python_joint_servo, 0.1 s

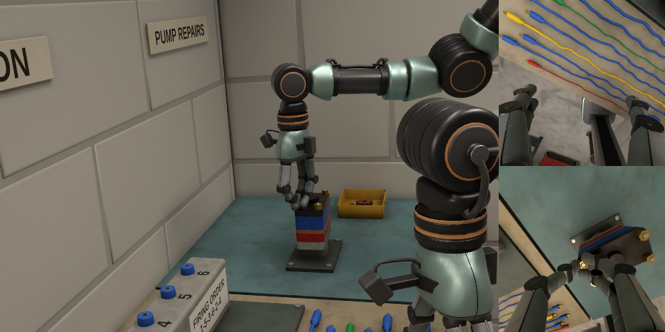R joints 21 22 72 21 -94 135, 522 -403 139, 0 0 -100, -78 -63 0, 0, tips 0 -10 145, 12 7 145, -12 2 144. L joints 24 0 77 0 -101 90, 546 237 162, 0 0 -100, 0 -100 0, 126, tips 0 75 145, 12 -74 147, -12 -74 147. Torso joints 897. Base. Camera 789 686 521, -15 -95 -26, -98 18 -8
right.servo_j([0.368, 0.381, 1.257, 0.360, -1.645, 2.351])
right.gripper.move(0.000)
right.move_thumb(0.000, -0.010, 0.145)
right.move_index(0.012, 0.007, 0.145)
right.move_middle(-0.012, 0.002, 0.144)
left.servo_j([0.417, -0.001, 1.352, -0.002, -1.768, 1.571])
left.gripper.move(0.126)
left.move_thumb(0.000, 0.075, 0.145)
left.move_index(0.012, -0.074, 0.147)
left.move_middle(-0.012, -0.074, 0.147)
torso.move(0.897)
base.move(0.000, 0.000, 0.000)

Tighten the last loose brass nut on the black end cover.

right.servo_j([0.369, 0.382, 1.257, 0.355, -1.651, 2.795])
right.move_thumb(0.000, 0.000, 0.140)
right.move_index(0.012, 0.001, 0.143)
right.move_middle(-0.012, -0.002, 0.142)
left.servo_j([0.415, -0.001, 1.356, -0.003, -1.769, 1.571])
base.move(0.000, 0.000, -0.001)
